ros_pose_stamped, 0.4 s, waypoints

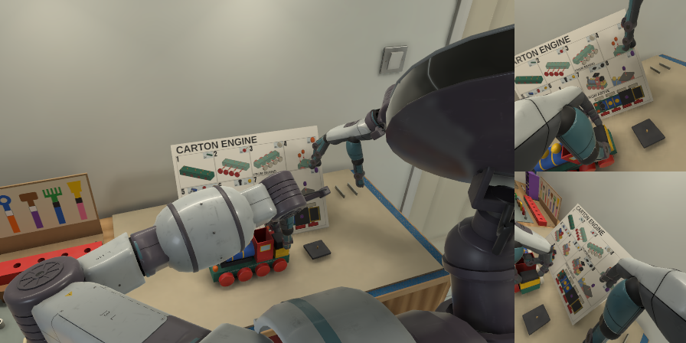R 724 -190 204, -2 4 -100, 85 52 1, 119, tips 22 -12 152, 34 129 154, 9 125 154. L 644 0 97, -4 -19 -98, -100 -7 5, 22, tips 21 -27 153, 23 -85 155, 9 -54 86. Base. Camera -66 326 822, 78 -28 -56, -33 -94 2
right_pose: {position: {x: 0.7243, y: -0.1902, z: 0.2044}, orientation: {x: -0.490, y: -0.872, z: -0.014, w: 0.016}}
right_gripper: {position: 0.1190}
right_thumb: {thumb_x: 0.0219, thumb_y: -0.0123, thumb_z: 0.1522}
right_index: {index_x: 0.0337, index_y: 0.1292, index_z: 0.1539}
right_middle: {middle_x: 0.0090, middle_y: 0.1250, middle_z: 0.1544}
left_pose: {position: {x: 0.6442, y: 0.0003, z: 0.0970}, orientation: {x: 0.729, y: -0.677, z: 0.052, w: 0.083}}
left_gripper: {position: 0.0220}
left_thumb: {thumb_x: 0.0213, thumb_y: -0.0269, thumb_z: 0.1532}
left_index: {index_x: 0.0226, index_y: -0.0845, index_z: 0.1547}
left_middle: {middle_x: 0.0091, middle_y: -0.0542, middle_z: 0.0863}
base: {forward: 0.0000, left: 0.0000, turn_left: 0.000}

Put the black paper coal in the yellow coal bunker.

right_gripper: {position: 0.1176}
right_thumb: {thumb_x: 0.0215, thumb_y: -0.0079, thumb_z: 0.1535}
right_index: {index_x: 0.0337, index_y: 0.1254, index_z: 0.1548}
right_middle: {middle_x: 0.0089, middle_y: 0.1268, middle_z: 0.1547}
left_gripper: {position: 0.0186}
left_thumb: {thumb_x: 0.0213, thumb_y: -0.0289, thumb_z: 0.1532}
left_index: {index_x: 0.0226, index_y: -0.0835, index_z: 0.1547}
left_middle: {middle_x: 0.0091, middle_y: -0.0543, middle_z: 0.0862}
